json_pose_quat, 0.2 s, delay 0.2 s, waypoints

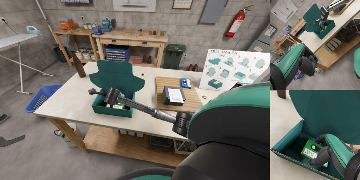R 500 -131 937, 12 16 -98, 78 -62 0, 64, tips 15 7 124, 21 87 125, 4 87 125, -13 86 122, -27 86 109. L 330 268 1121, 6 -7 -100, -64 76 -9, 0, tips 21 -44 80, 17 -48 125, 6 -43 74, -10 -40 66, -23 -38 59. Base. Head -30 42. Camera 82 -42 1439, 63 -37 -68, -50 -87 1
{"right": {"position": [0.500, -0.131, 0.937], "rotation": [0.045, -0.895, -0.433, -0.092], "gripper": 0.064, "thumb": [0.015, 0.007, 0.124], "index": [0.021, 0.087, 0.125], "middle": [0.004, 0.087, 0.125], "ring": [-0.013, 0.086, 0.122], "little": [-0.027, 0.086, 0.109]}, "left": {"position": [0.330, 0.268, 1.121], "rotation": [0.016, -0.342, 0.939, -0.042], "gripper": 0.000, "thumb": [0.021, -0.044, 0.080], "index": [0.017, -0.048, 0.125], "middle": [0.006, -0.043, 0.074], "ring": [-0.010, -0.040, 0.066], "little": [-0.023, -0.038, 0.059]}, "base": [0.000, 0.000, 0.000], "head": [-0.525, 0.733]}

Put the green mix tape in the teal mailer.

{"right": {"position": [0.499, -0.131, 0.937], "gripper": 0.071, "thumb": [0.015, 0.004, 0.124], "index": [0.021, 0.090, 0.125], "middle": [0.004, 0.090, 0.125], "ring": [-0.013, 0.089, 0.122], "little": [-0.027, 0.088, 0.109]}, "left": {"position": [0.330, 0.268, 1.120], "thumb": [0.022, -0.044, 0.080], "index": [0.018, -0.048, 0.124], "middle": [0.006, -0.044, 0.075], "ring": [-0.010, -0.040, 0.067]}, "base": [0.000, 0.000, 0.001], "head": [-0.511, 0.734]}
